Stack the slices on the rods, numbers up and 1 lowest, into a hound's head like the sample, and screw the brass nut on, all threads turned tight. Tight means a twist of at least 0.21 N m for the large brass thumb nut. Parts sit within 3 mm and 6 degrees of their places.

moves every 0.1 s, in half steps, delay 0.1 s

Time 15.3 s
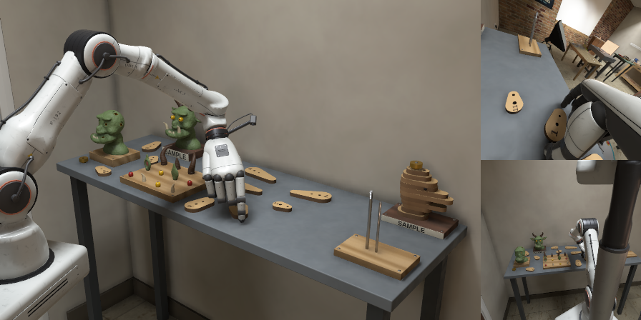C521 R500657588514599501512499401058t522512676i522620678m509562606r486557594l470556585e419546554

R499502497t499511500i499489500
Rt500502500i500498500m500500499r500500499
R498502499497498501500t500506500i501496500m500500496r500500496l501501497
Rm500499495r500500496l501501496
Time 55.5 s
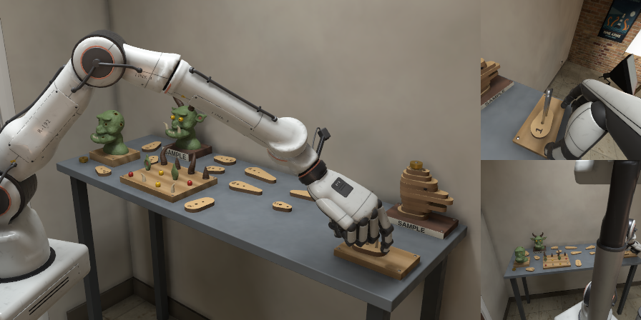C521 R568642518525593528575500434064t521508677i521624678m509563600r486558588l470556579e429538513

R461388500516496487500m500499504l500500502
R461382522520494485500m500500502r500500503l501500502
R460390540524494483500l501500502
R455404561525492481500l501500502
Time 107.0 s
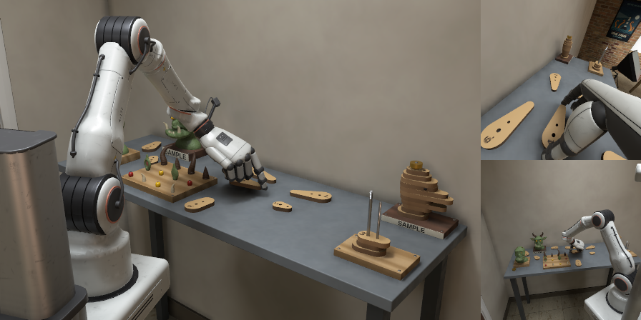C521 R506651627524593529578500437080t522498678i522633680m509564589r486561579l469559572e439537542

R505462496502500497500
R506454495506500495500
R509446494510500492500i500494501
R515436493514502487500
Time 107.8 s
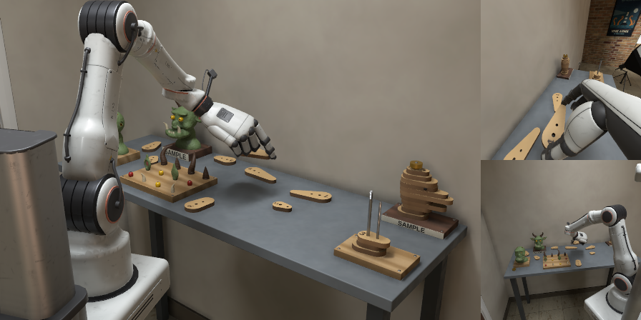C521 R512626625537581546578500437080t522497678i522634680m509564589r486561579l469559572e436529528

R551400455533502474500
R559410439524502480500
R561422426515502486500
R564436411
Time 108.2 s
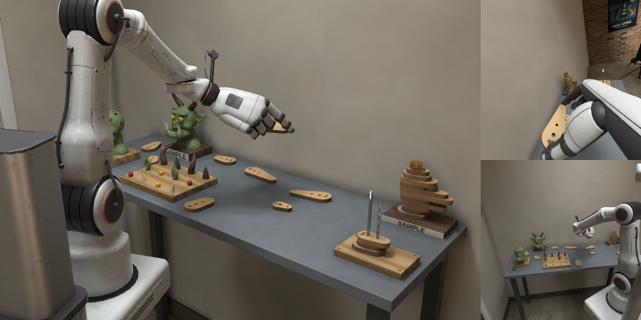C521 R526602613550561561577500437080t522497678i522634680m509564589r486561579l469559572e431522506

R566450402502504497500
R565464396
R563474391500504500500
R561482387
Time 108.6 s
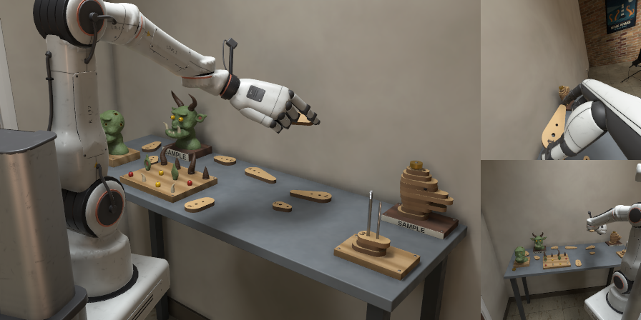C521 R539594594551560562577500436080t522497678i521634680m509564589r486561579l469559572e427520495

R558490385
R555496385
R552500386499504502500
R549506388495506504500
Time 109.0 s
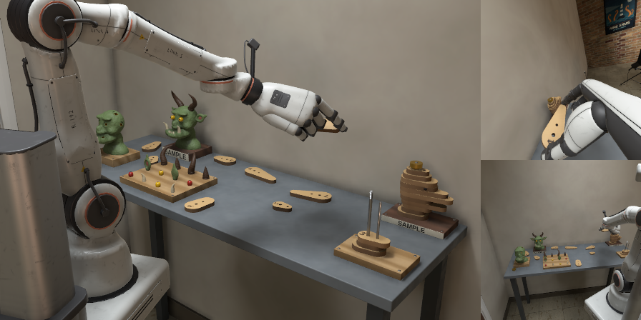C521 R553592566551560562577501436080t522497678i521634680m509564589r486561579l469559572e417521485

R542508398491506506500
R536508413487504508500
R529506430485504511500
R525508439483504515500
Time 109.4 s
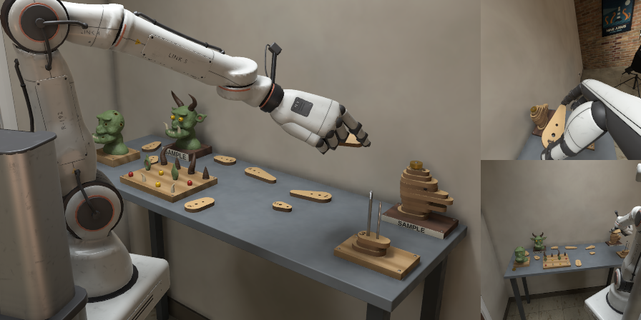C521 R561594546548568556576501434080t522497678i521634680m509564589r486561579l469559572e415521487

R523510438480502515500
R523514431477502518500t499506501
R524518424474502521500
R523526414471502524500
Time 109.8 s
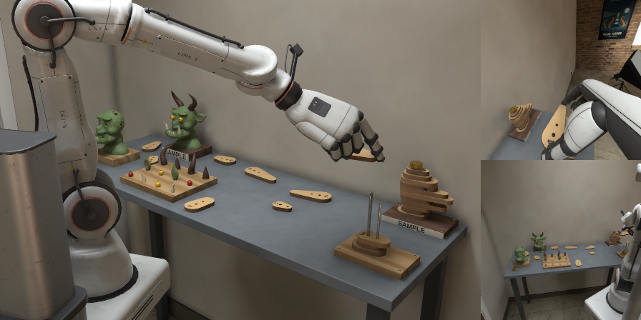C521 R565597533540580546575501434080t522497678i521634680m509564589r486561579l469559572e417521489

R521534410471502524500
R517536419477500518500
R512534440485500511500
R511530464
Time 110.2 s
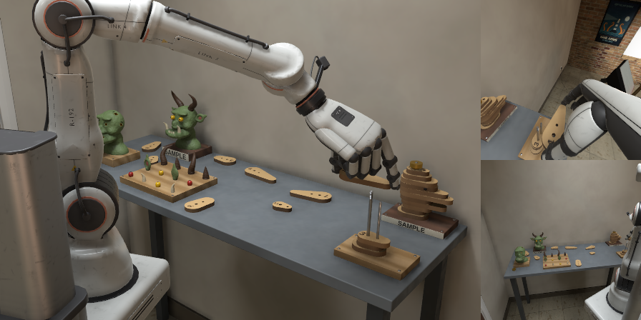C521 R569606514526591531575501434080t521497678i521634680m509564589r486561579l469559572e426520492

R511526484494502501500
R506514495
R503502499
hold
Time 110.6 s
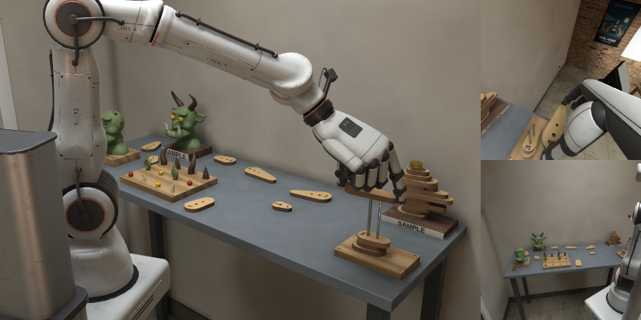C521 R571610510525593528574500433080t521497678i521634680m509564589r486561579l469559572e430520493

hold
R497500501
hold
R506500509
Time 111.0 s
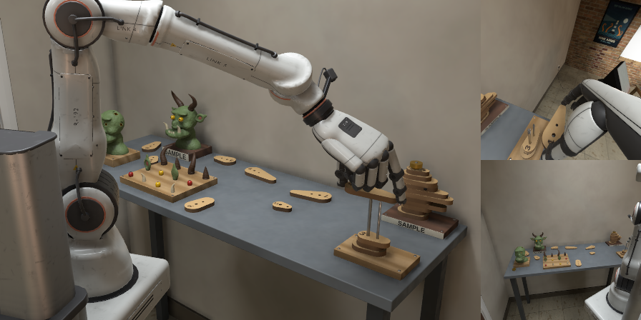C521 R571610510525593528574500433080t521497678i521634680m509564589r486561579l469559572e430520493

R520500524
R534504538
R542506548t502506501
R537510545
